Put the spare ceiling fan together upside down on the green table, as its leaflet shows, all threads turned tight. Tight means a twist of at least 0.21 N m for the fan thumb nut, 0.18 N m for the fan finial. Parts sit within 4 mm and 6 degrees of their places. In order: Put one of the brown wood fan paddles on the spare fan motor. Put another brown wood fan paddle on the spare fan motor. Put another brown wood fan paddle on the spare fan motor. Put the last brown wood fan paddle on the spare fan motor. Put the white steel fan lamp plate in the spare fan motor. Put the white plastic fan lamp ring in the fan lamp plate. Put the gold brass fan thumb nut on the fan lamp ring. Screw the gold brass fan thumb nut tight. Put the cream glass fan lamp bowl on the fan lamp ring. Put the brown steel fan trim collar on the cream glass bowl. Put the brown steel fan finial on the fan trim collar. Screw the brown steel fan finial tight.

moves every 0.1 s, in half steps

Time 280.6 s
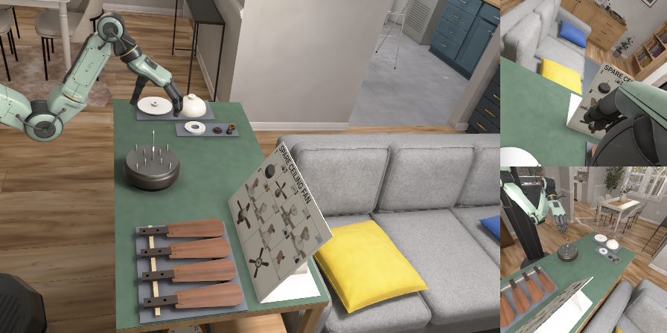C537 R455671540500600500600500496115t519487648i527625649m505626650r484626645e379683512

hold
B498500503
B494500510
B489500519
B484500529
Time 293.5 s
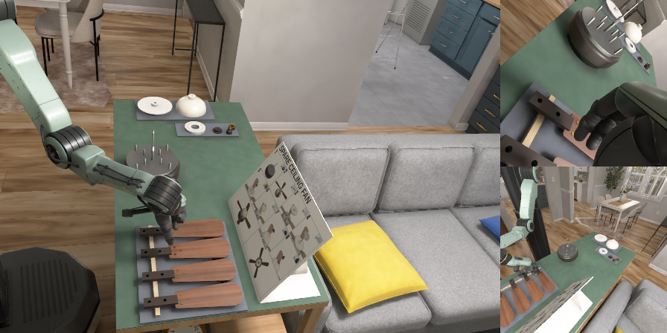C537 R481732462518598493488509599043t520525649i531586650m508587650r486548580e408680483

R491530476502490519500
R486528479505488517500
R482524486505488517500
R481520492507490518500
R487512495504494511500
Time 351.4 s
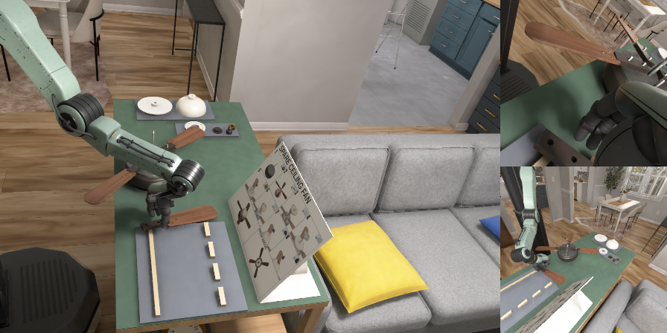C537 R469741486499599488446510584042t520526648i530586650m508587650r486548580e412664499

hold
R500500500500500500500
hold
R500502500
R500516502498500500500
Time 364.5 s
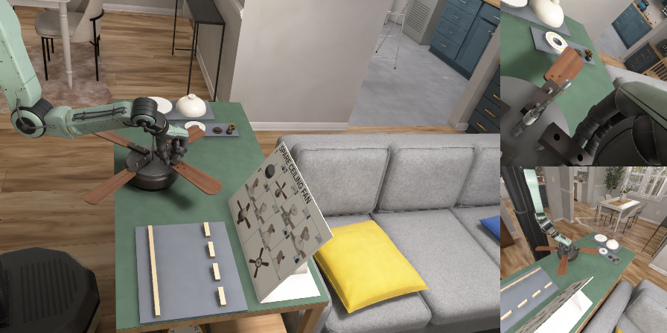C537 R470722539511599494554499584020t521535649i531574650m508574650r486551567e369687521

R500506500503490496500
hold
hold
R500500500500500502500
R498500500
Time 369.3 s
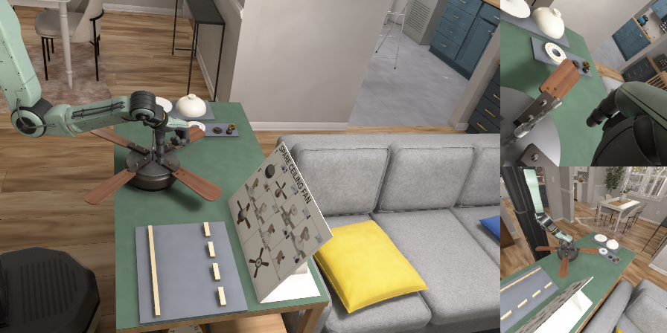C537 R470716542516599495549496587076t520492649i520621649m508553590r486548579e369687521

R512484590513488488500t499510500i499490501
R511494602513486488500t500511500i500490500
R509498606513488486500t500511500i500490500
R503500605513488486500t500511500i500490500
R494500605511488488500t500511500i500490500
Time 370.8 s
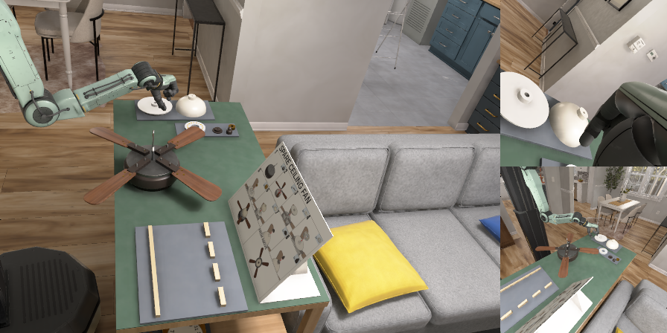C537 R452716623525595520516475595022t520527648i520584649m508552588r486548579e368686536

R460532594495486513500r500500501
R464534595492486519500t500499500
R468536593487488524500
R469538590485488525500
R474534578485490523500
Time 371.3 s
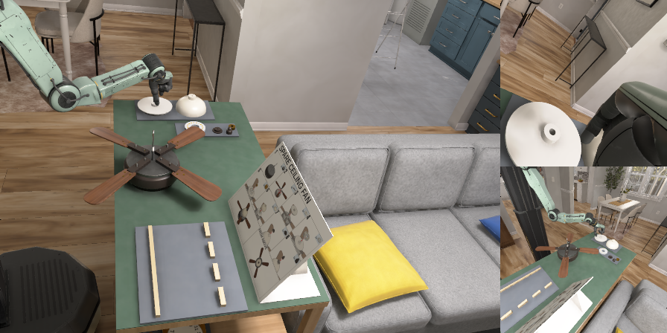C537 R440727650504599512507487599029t520523649i520590650m508552590r486548580e379679553

R478530565485492521500
R482526558486492520500
R486528548488494516500
R491528535491496512500
R494518517
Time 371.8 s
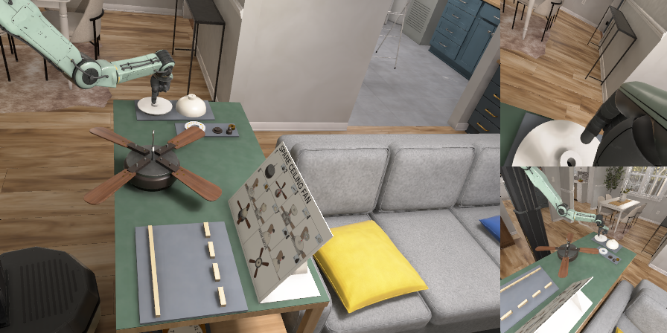C537 R434736664487599499502501600029t520523649i520590650m508552590r486548580e391667570

hold
R498498498502500500500
R500498498
hold
R502506500t500503500i500497500
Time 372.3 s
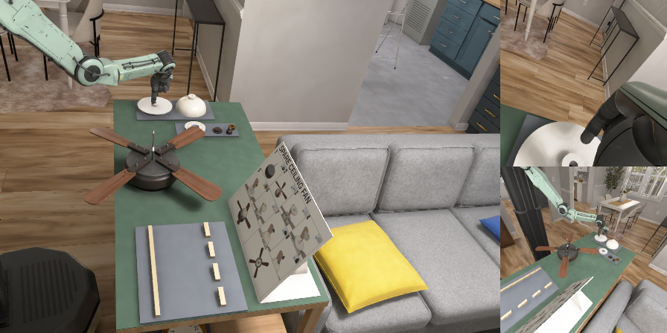C537 R434736665486599499501501600029t520523649i520590650m508552590r486548580e391666571

R502522498t500502500i500498500
R503536496t500511498i501489498m500500498r500500498
R502530498t500502500i500497500m499500500r501500500
R502518500t500504499i500495499r501500500
R500508500t501512497i502487497m500500498r500500498
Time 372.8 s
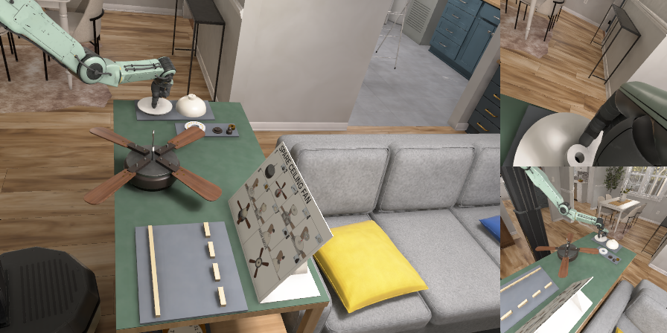C537 R435742665486599499501501600020t520529648i520583650m507552589r487548579e393664572

Rt500499500i499502500m500500501r499500501
Rt500495501i499505501
Rt499494502i498506502m500500502
Rt499499501i499504501
Rt500505500i500502500
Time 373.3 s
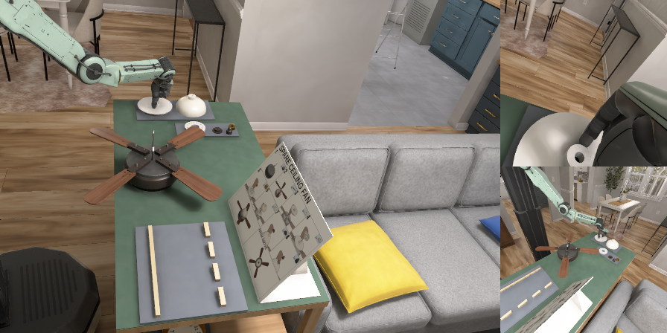C537 R435742665486599500501501600021t519528649i520584650m508552590r486548580e392664572

Rt500506500i500501500
Rt500506500
Rt500506500
Rt500506500
Rt500506500
Rt500502499i500498500
Rt501509497i501491498m500500498r500500498
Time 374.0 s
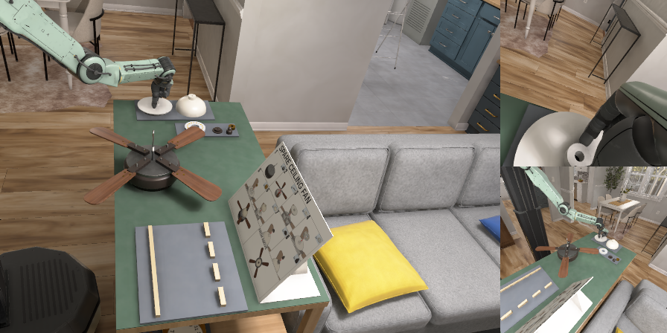C537 R435742664486599499501501600016t520533650i520585650m508552590r486548580e392664572

Rt501515496i502485497m500499496r500500496
Rt501519495i502483496
Rm500500496r500500496
Rt501519495i502484496m500500496r500500497
R500502502m500500496r500500497
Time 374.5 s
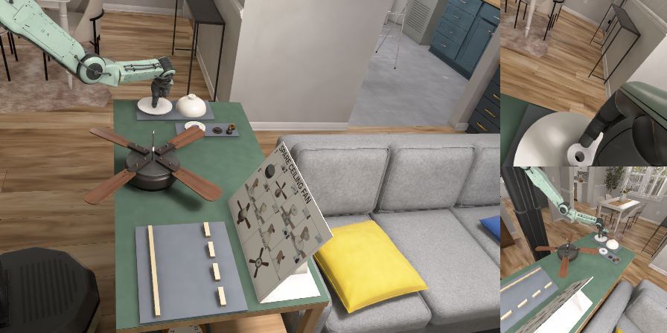C537 R435742664486599499501501600013t520535649i520581650m508552584r486548574e392664572

R500500502m500500496r500501497
R500496502m500500496r500501497
R500492502
R500484500t502516496i502487497m500501497r500501497
R500474500t502517495i502484496r500501497
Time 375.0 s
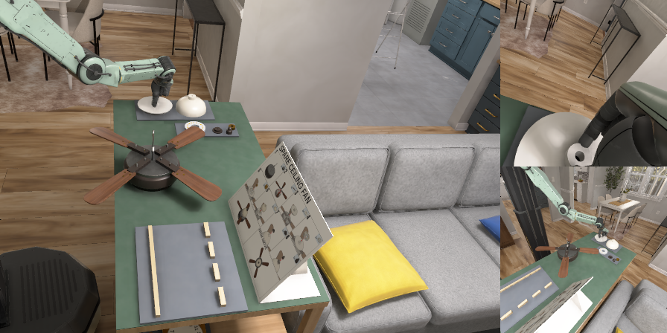C537 R435741665486599499501501600012t519535649i520582650m508552578r486550570e392665572

R500468498t502518495m500501498
R500468500m500501498r500502498
R500480500
hold
hold
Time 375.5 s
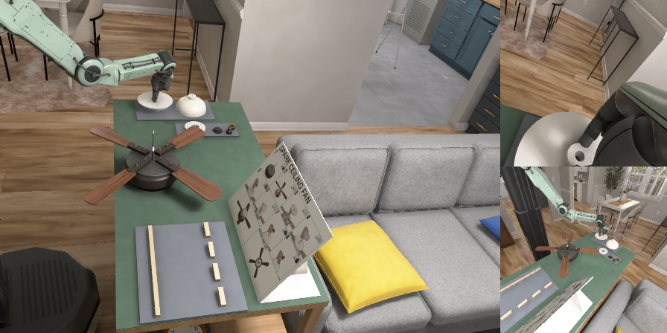C537 R435736665486599499501501600013t519536649i520582650m508554576r486552567e391666571

hold
R501482484503506495500
R502468470506512491500
R502460462506514491500
R502454460508516489500
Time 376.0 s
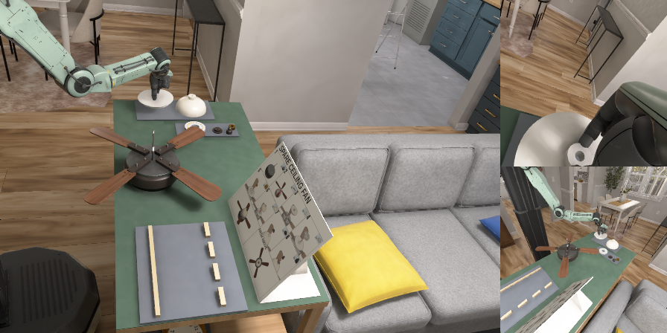C537 R436728659492600504510496599013t519536649i520582650m508554575r486552567e385673563

R503452456509520488500
R504450452509522488500
R505442448509522486500
R504436442507524485500
R505430436507528487500
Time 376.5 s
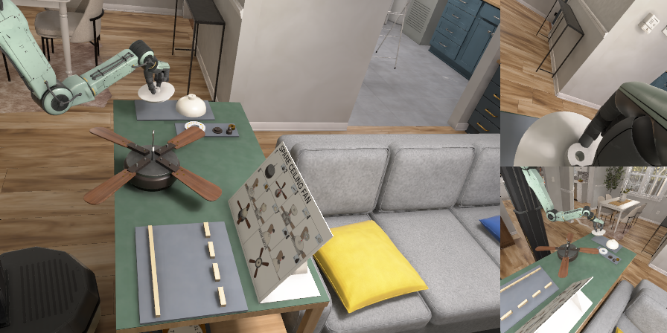C537 R437713644508599513530485594013t519536649i520582650m508554575r486552567e373683548

R506426432507530487500
R508424430504530493500
R511424429502530498500
R514428425502530500500
R513436419500530502500
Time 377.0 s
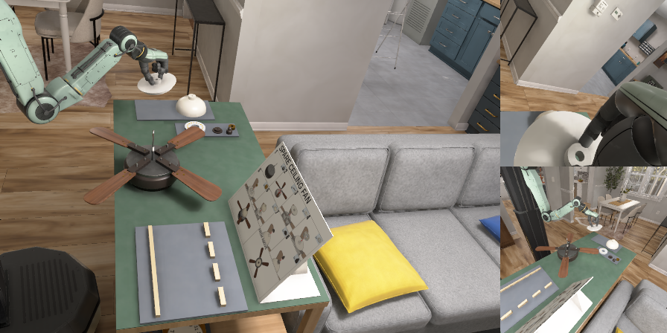C537 R440694627516598515553479582013t519536649i520582650m508554575r486552567e365686538

R514444413500530502500
R515452409500530502500
R516462405500530502500
R515472401500530502500
R515480399502530502500
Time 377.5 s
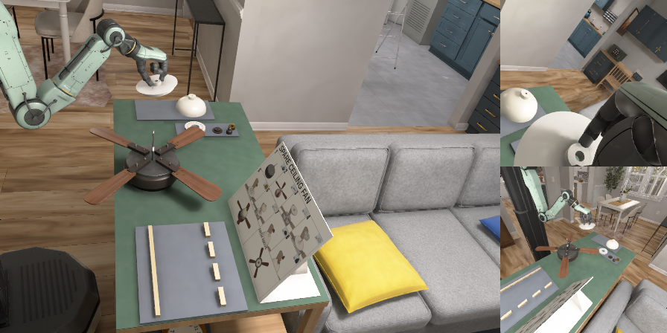C537 R444682598518598512576479561013t519536649i520582650m508554575r486552567e361688532

R517488397501530504500
R517496397500530510500
R520500396501530515500
R522500396503530517500
R522498396502530519500
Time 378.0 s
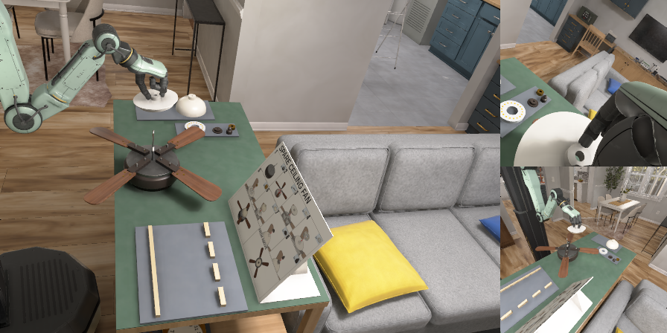C537 R449681570509599511592487537013t519536649i520582650m508554575r486552567e359688527

R519498398504528519500
R518498402504528519500
R515500419503522515500
R512500443502516511500
R506500471
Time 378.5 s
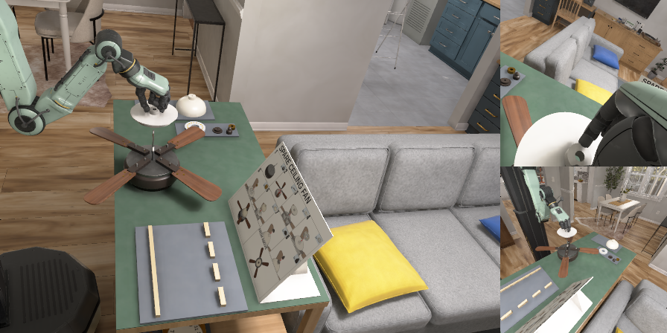C537 R452681549499599515598499517013t519536649i520582650m508554575r486552567e364688524

hold
R500498500498502502500
hold
hold
R502500498
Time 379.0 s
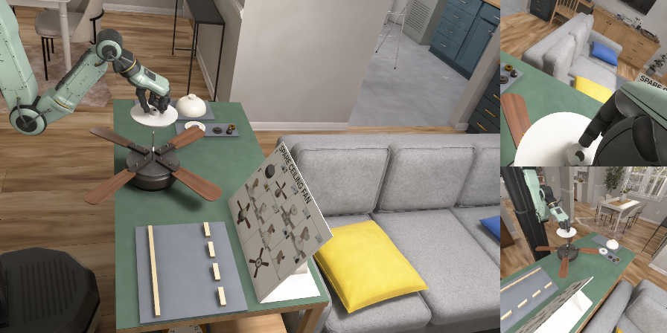C537 R452681549498599514599500516013t519536649i520582650m508554575r486552567e365687524

R500510500e500510500
R500524500e500526500
R498536500e500538500
R500540500e500542500
R500532500e504538501
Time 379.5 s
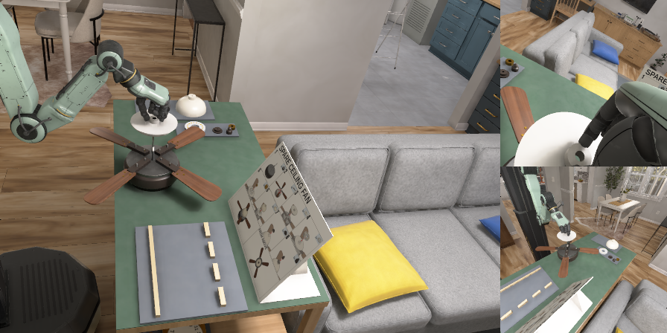C537 R452690548498599514599500516013t519536649i520582650m508554575r486552567e365695524

R500516500e504522501
hold
hold
hold
hold
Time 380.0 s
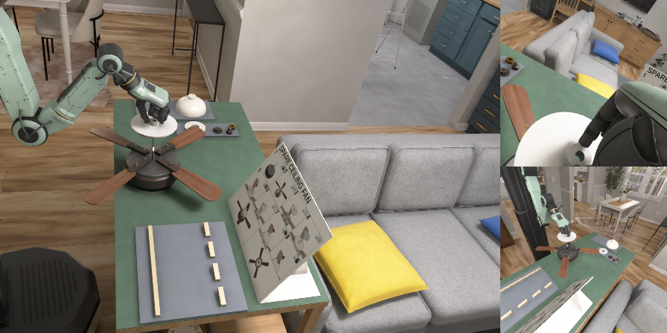C537 R452691548498599514599500516013t519536649i520582650m508554575r486552567e365697524

R498504500
R496510501500498500500
R496524501
R498538500
R500550500
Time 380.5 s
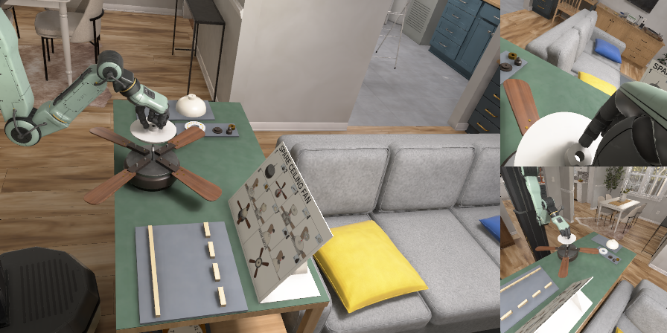C537 R452698549497599514598500517013t519536649i520582650m508554575r486552567e360698524

R500558500
R500550500
R498536500
R498518500
hold
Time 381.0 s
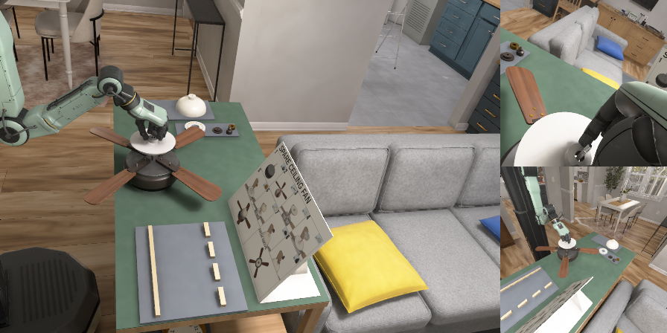C537 R452708549498599514598500517013t519536649i520582650m508554575r486552567e352699523

hold
R500500500
R500502500500502500500
R500508500
R500512500
R500508500
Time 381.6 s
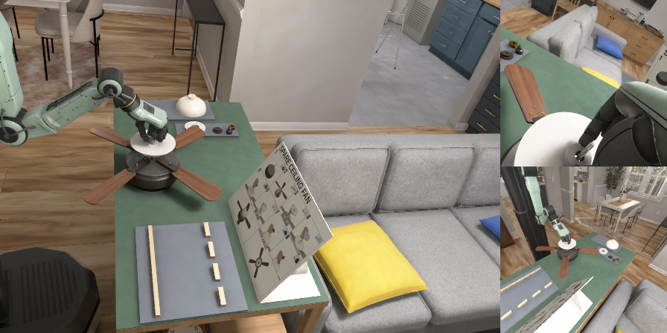C537 R452711549498599514599500516013t519536649i520582650m508554575r486552567e351699523

hold
hold
R500516500
R500536498
R498542498
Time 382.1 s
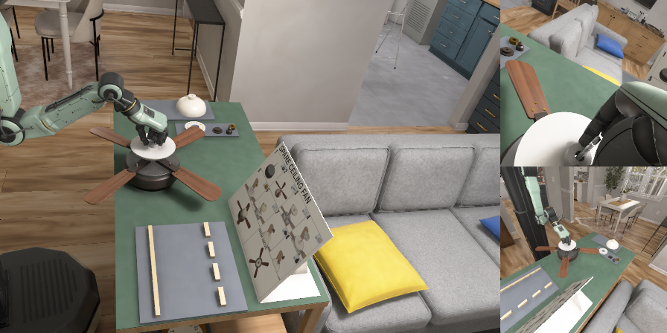C537 R452715549498599514599500517013t519536649i520582650m508554575r486552567e348699522

R498536500
R500526500
R500514500
R500512500
R500516500
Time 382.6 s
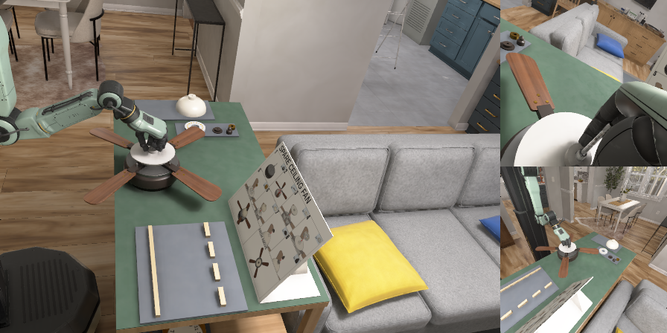C537 R452720549498599514599499517013t519536649i520582650m508554575r486552567e346698522

R500518500
R500514500
hold
hold
R500508500t501509498i501491498
